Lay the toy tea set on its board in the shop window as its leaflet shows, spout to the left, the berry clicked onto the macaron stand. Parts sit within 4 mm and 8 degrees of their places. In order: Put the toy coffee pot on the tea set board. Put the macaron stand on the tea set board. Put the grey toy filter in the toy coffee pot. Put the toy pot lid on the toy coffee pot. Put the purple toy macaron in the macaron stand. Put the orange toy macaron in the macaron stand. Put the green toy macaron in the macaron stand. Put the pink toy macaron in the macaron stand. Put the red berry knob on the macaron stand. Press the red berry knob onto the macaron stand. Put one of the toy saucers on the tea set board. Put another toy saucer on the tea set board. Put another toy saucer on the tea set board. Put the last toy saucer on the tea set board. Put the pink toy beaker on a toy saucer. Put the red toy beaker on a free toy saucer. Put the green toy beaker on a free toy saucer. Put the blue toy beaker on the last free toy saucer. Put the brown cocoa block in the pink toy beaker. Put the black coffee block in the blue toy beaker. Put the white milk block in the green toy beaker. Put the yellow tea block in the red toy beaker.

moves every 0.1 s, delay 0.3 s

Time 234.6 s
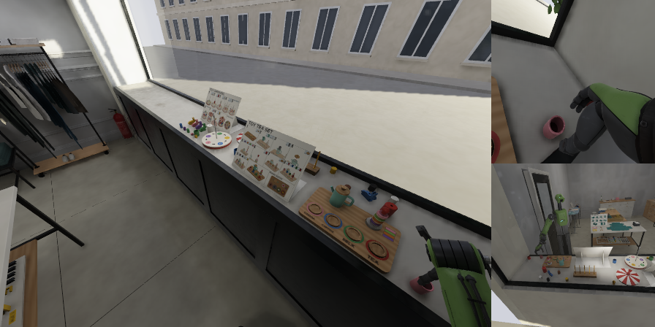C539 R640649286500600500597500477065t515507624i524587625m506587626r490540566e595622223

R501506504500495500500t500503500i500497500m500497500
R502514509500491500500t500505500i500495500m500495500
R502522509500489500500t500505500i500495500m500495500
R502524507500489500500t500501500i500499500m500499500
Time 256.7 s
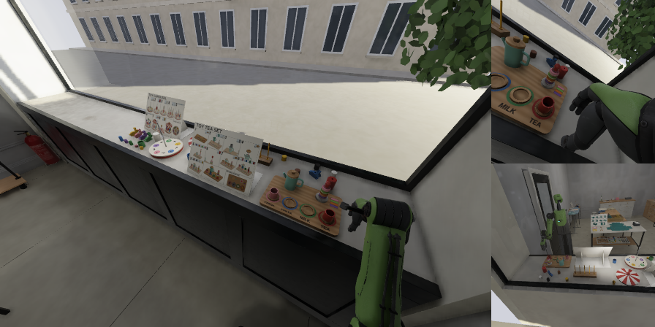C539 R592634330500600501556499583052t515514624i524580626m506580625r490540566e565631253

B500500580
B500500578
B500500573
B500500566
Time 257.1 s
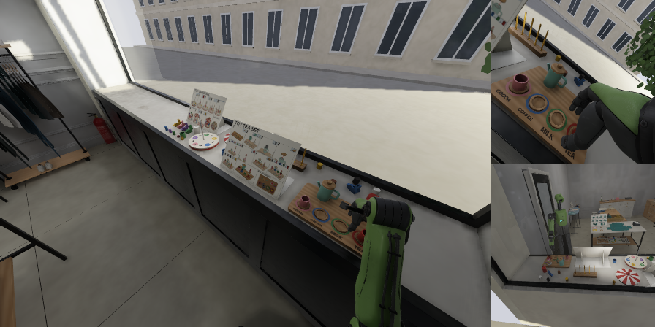C539 R592634330500600501556499583052t515514624i524580626m506580625r490540566e565631253

B500500557
B500500546
B500500533
R500500499 B500500521
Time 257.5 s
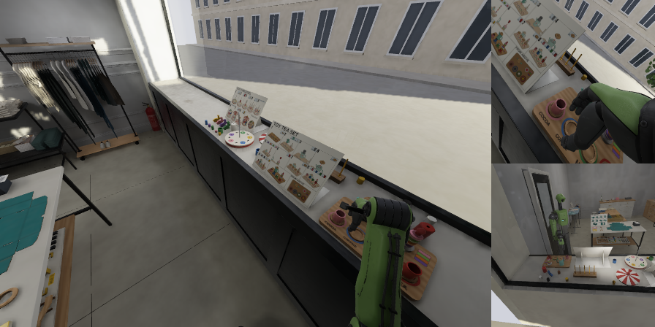C539 R592634330500600500556499583052t515514624i524580626m506580625r490540566e564631255

hold
R501500499 B504500505
B510500508
R500500501 B517500517
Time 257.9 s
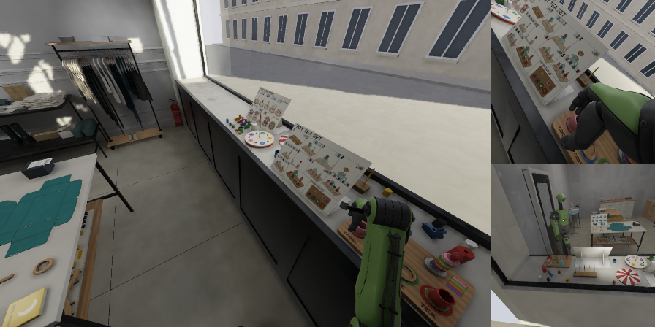C539 R593634330500600500556499583052t515514624i524580626m506580625r490540566e565631253

B524501524
B532501531
B539501536
R500501502 B544502541
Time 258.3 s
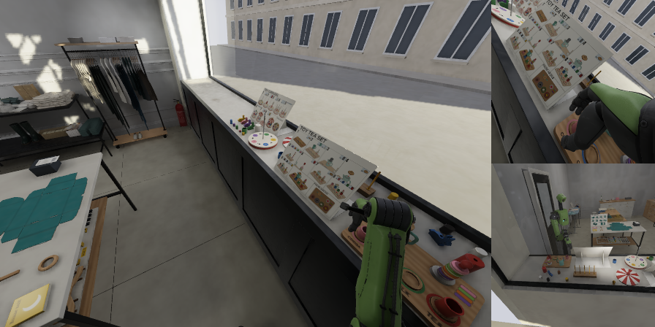C539 R593634330500600501556499583052t515514624i524580626m506580625r490540566e565631256

B550502549
R499500502 B555503553
B560503557
B564504562
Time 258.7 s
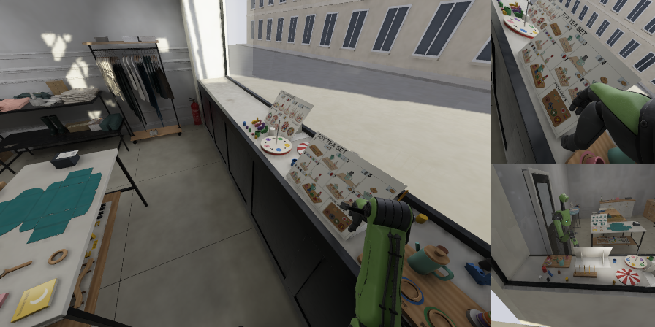C539 R592634330500600501556499583052t515514624i524580626m506580625r490540566e565631254

B568504565
B571505568
R499500501 B574505570
B575505572
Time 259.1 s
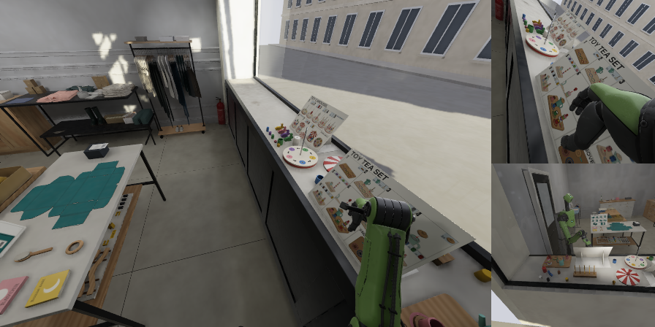C539 R592634330500600501556499583052t515514624i524580626m506580625r490540566e565631254

B575505572
B576506574
B576506574
B575505571
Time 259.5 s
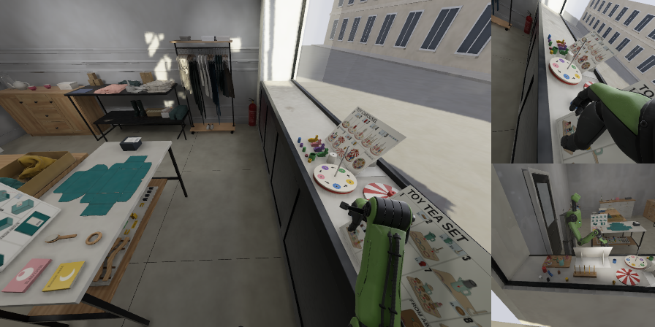C539 R592634330500600501556500583052t515514624i524580626m506580625r490540566e564631253

B574505568
B571505567
B568505566
B564504561
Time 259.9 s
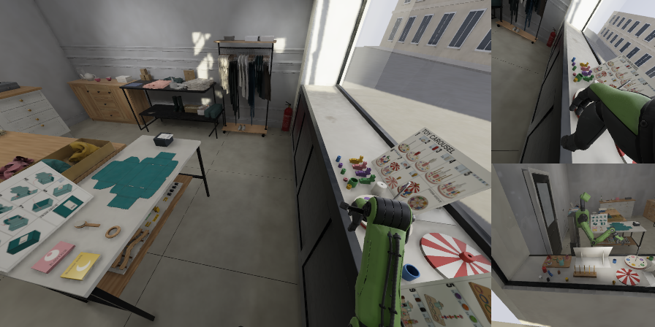C539 R592634330500600500556500583052t515514624i524580626m506580625r490540566e564631253

B560504556
B555503552
R499500499500500500500 B549503547
R499499498 B544503542
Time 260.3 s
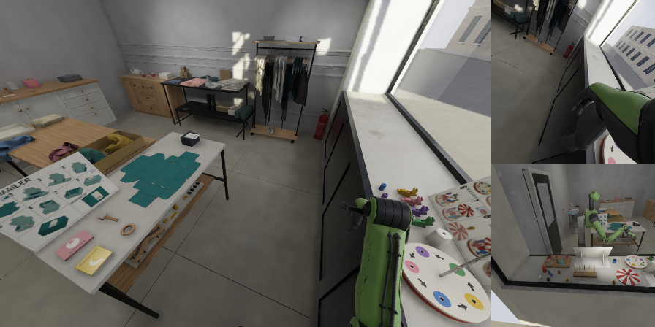C539 R592634330500600500556500583052t515514624i524580626m506580625r490540566e564631253

B538502535
B532502527
B525501520
B517501514
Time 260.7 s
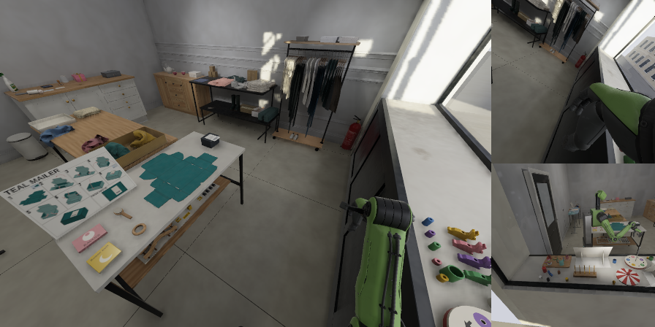C539 R592634330500600500556500583052t515514624i524580626m506580625r490540566e564631253

R500499497 B510501507
hold
hold
hold
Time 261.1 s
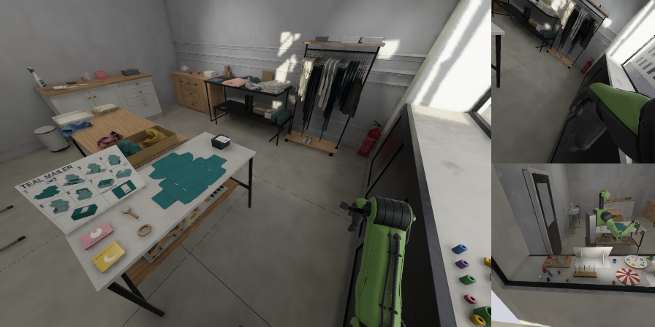C539 R592634330500600500556500583052t515514624i524580626m506580625r490540566e565631253

hold
hold
R500500501
hold
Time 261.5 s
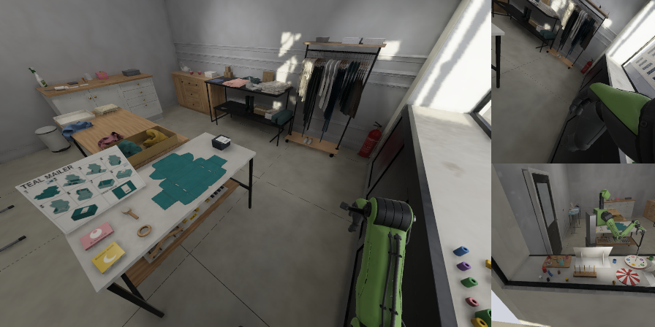C539 R593634330500600500556499583052t515514624i524580626m506580625r490540566e565631254

hold
hold
R509502494500505500500 B500500500
R518504487500510500500
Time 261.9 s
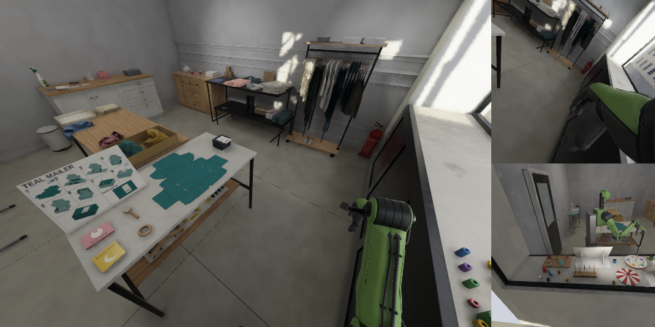C539 R593634330500600500556500583052t515514624i524580626m506580625r490540566e565631253

R527506480500515501500
R531506476500517501500
R533506475500518500500
R533507476500518500500
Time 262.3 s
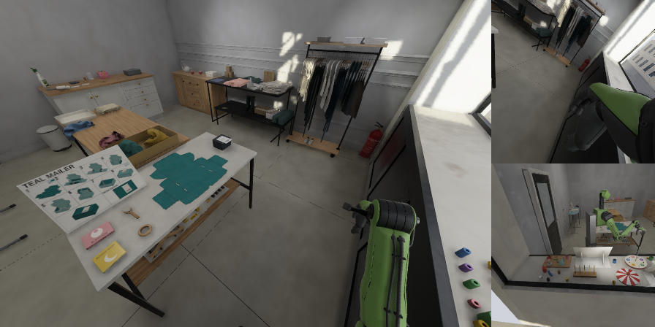C539 R596635327500600500561500579052t515514624i524580626m506580625r490540566e568631251

R532507476499519500500
R532506476499519500500
R531506477500518500500
R531506477500518499500
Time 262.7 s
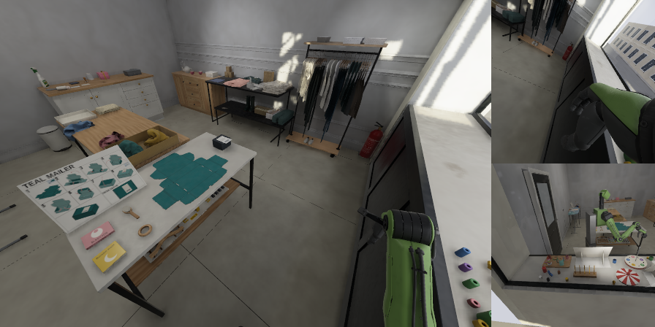C539 R609638318500600500579500561052t515514624i524580626m506580625r490540566e577630242

R530506478500518500500
R529505478500519500500
R528505479500519500500
R528505479500518500500
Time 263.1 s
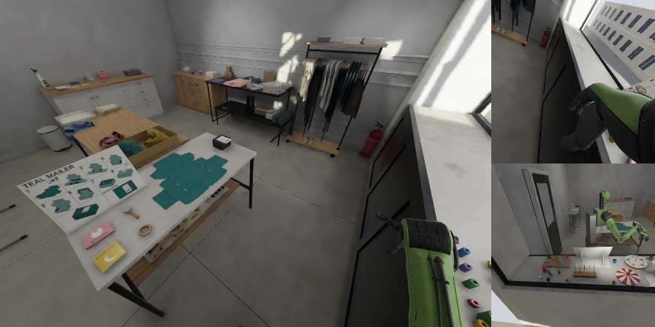C539 R623641307500600500594500535052t515514624i524580626m506580625r490540566e587627233

R527505480500518500500
R526505480500518500500
R525505480500519500500
R525505480500518500500
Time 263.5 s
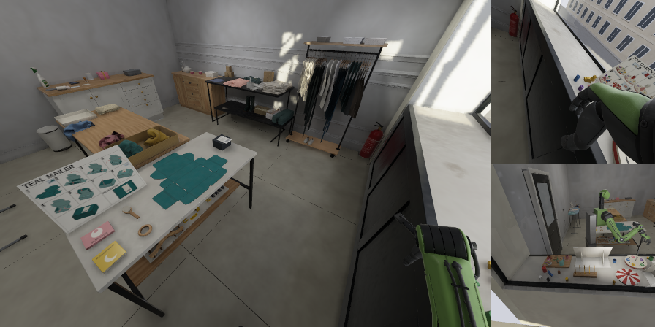C539 R633643300500600500599500512052t515514624i524580626m506580625r490540566e591624230

R525504481500518500500
R525504481500518500500
R524504481500519500500
R524505481500518500500
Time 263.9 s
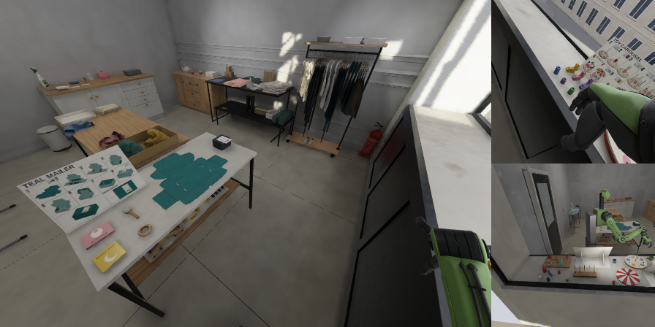C539 R644645292500600500599500485052t515514624i524580626m506580625r490540566e596620228

R524505481500518500500
R525505481500518500500
R526505480500519500500
R527505478500518499500
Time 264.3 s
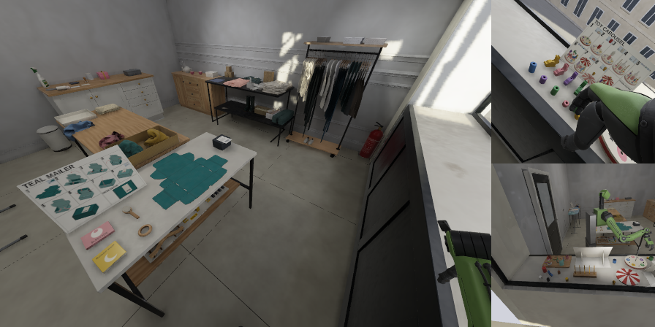C539 R654647284500600500591500459052t515514624i524580626m506580625r490540566e599617229

R528505477500517499500
R528505478500515500500
R523504482500510500500
R516503487500506500500
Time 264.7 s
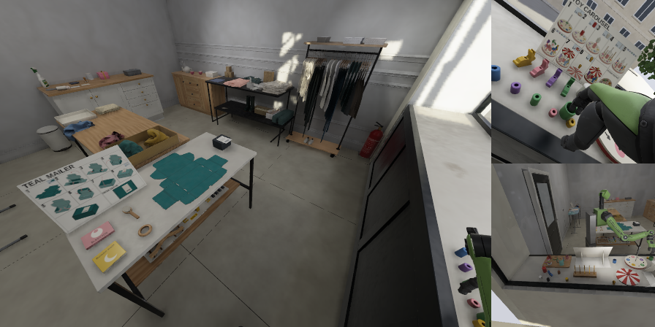C539 R665650276500600500577500437052t515514624i524580626m506580625r490540566e603612231

R508502493
R503500497500501499500
hold
hold
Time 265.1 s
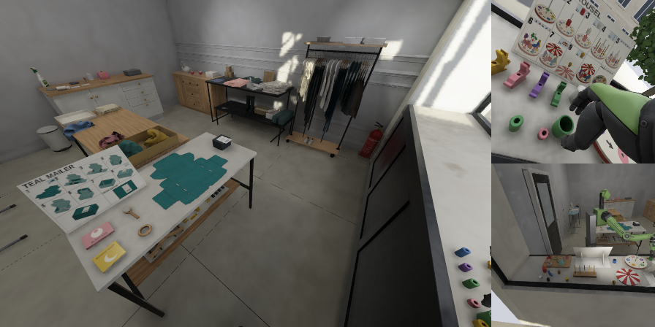C539 R674652269499600500566500425052t515514624i524580626m506580625r490540566e606607234

hold
hold
R499510499500498500500
R499520499500497500500
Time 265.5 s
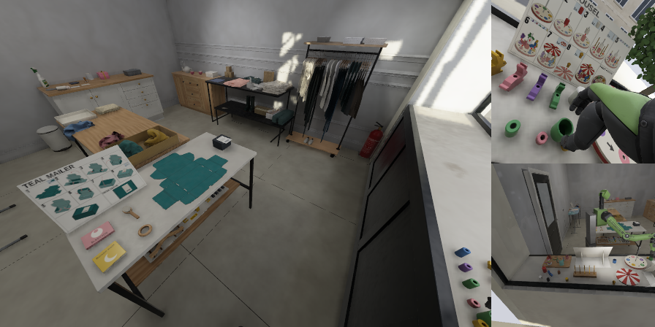C539 R675652268500600500566500425052t515514624i524580626m506580625r490540566e606607233

R498523499500496500500
R499517500500495500500
R500510501
R500504500
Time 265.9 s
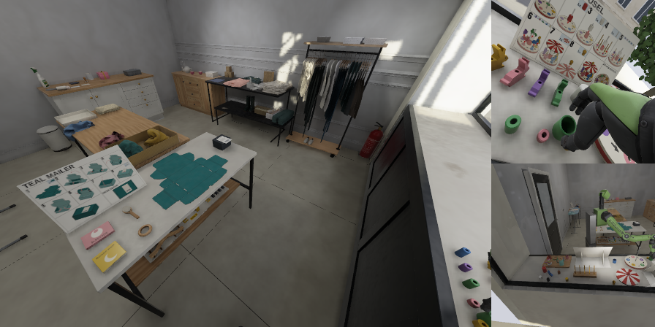C539 R675657268500600500568500426052t515514624i524580626m506580625r490540566e606608233

R500501501
hold
hold
hold
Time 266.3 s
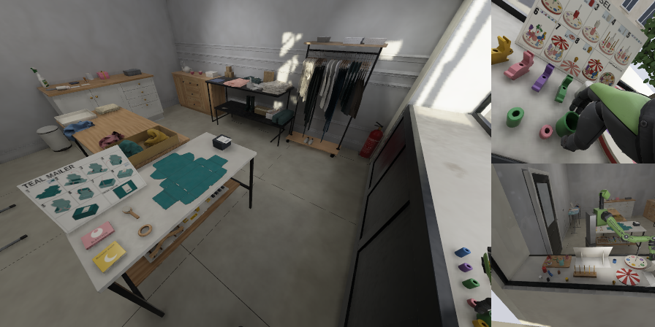C539 R675661268500600500571500429052t515514624i524580626m506580625r490540566e605610232

hold
hold
R499499500
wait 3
Rt500505500i500495500m500495500
hold
Rt500505500i500495500m500495500
Rt500504500i500494500m500495500
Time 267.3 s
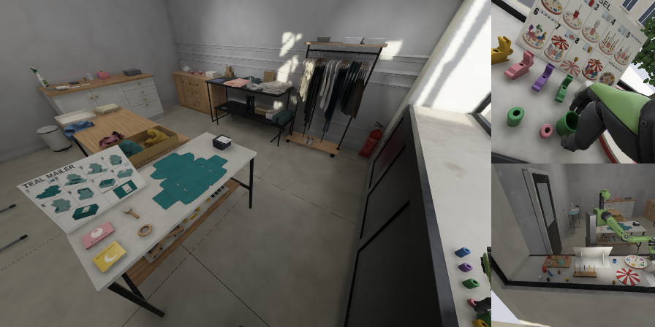C539 R675661268500600500570500429052t515514624i524580626m506580625r490540566e604610232

Rt500504500i500494500m500495500
Rt500504500i500494500m500495500
Rt500499500i500499500m500495500
Rt500501500i500498500m501500500
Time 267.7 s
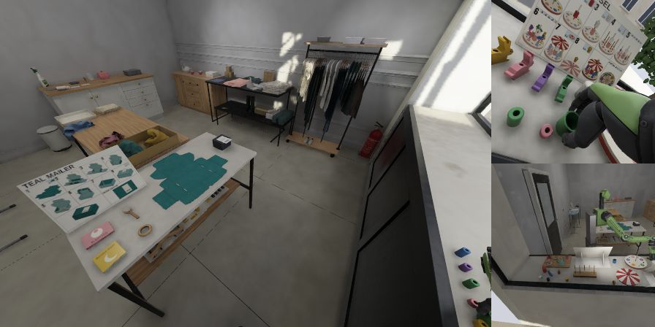C539 R675661268500600500570500429040t515519624i524574626m506574625r490540566e604610232

Rt500507499i499496499m500499499
Rt501513498i499494499m500497499r500500497
Rt501515497i499492498m500495498
Rr500500497
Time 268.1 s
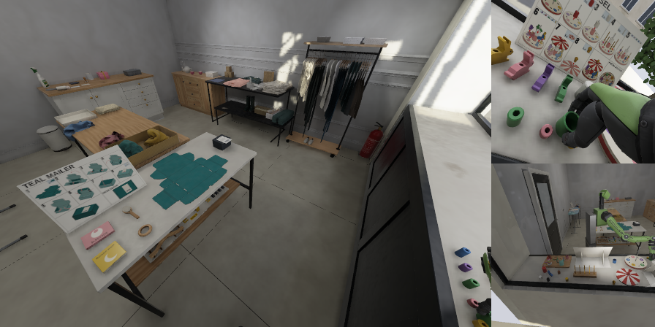C539 R675661268500600500570500429037t515518625i524571626m506570625r490540566e604610232

R500495500500501500500i499491498m500494498r500500497
R500487500500504500500
R497476502500506500500r500500497
R491467505500506500500
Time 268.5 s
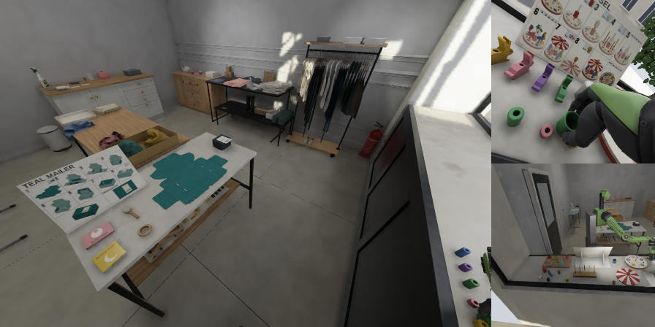C539 R675661268500600500570500429035t515521624i524571626m506570625r490540563e604610232

R482471512500500500500r500501497
R471486519500491500500
R466500521500484501500
R468504520500481501500r500501498
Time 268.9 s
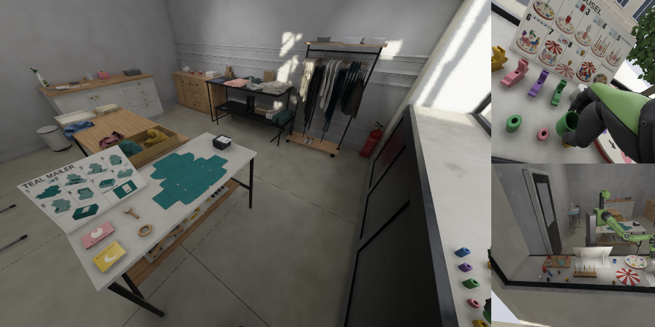C539 R673652269500600500566500425035t515521624i524571626m506570625r490540560e606608233

R468504517500481500500
R463505515500481500500
R456504509500483501500t502514497r500501499
R450503503500484501500
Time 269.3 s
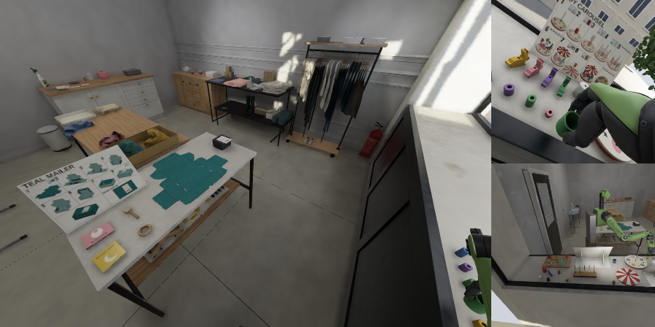C539 R661649277500600500578500438035t515521624i524571626m506570625r490541557e602613230

R449503499500484501500
R453503497500483501500
R459502498500482501500
R463502499500481501500
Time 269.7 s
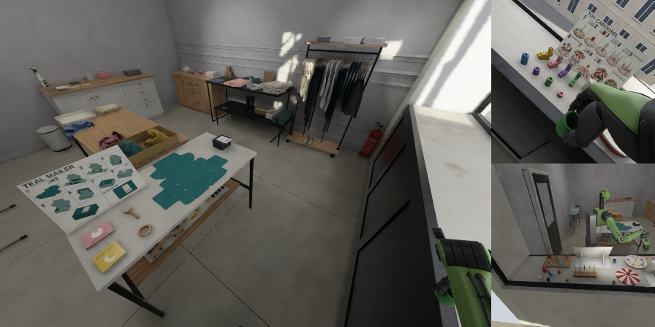C539 R644650280500600500591499459035t515521624i524571626m506570625r490543555e596620222

R466502499500481500500
R467502499500481500500
R468502499500481501500
R469502499500481501500
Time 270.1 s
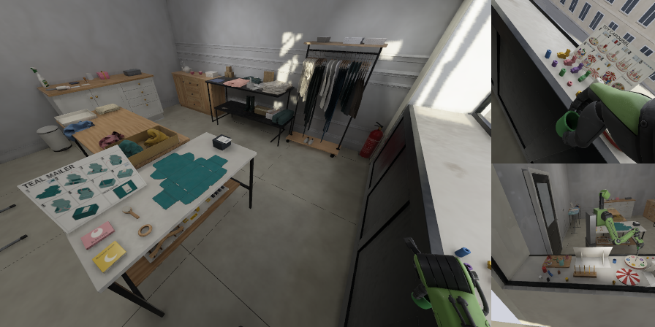C539 R625651279500600500599500488035t515521624i524571626m506570625r490543555e589626210

R470502498500481500500
R470502498500481500500
R470502498500482501500
R469502499500482501500
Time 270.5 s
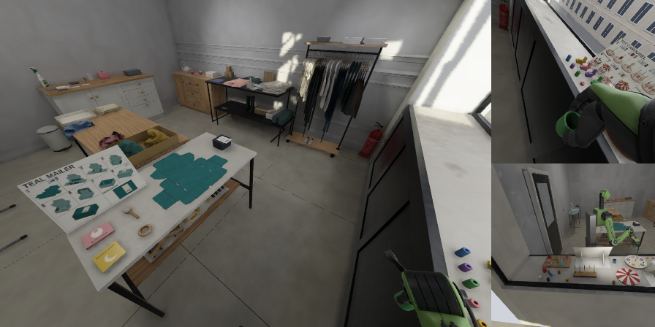C539 R614652278500600500599500512035t515521624i524571626m506570625r490543555e585628205

R469502499500481500500
R469502498500481500500
R471502498500483500500
R475502499500486501500
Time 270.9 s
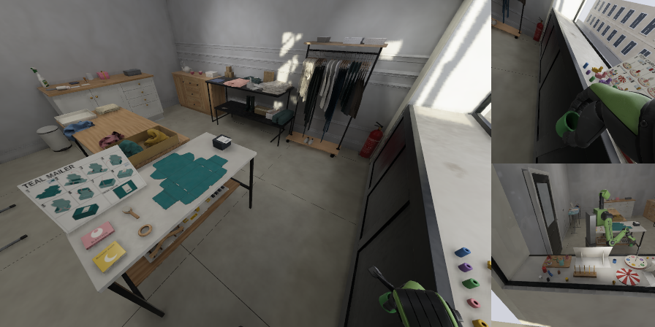C539 R600652277500600500591500541035t515521624i524571626m506570625r490543555e578630196

R482501499500491501500
hold
R498500500500499500500
hold
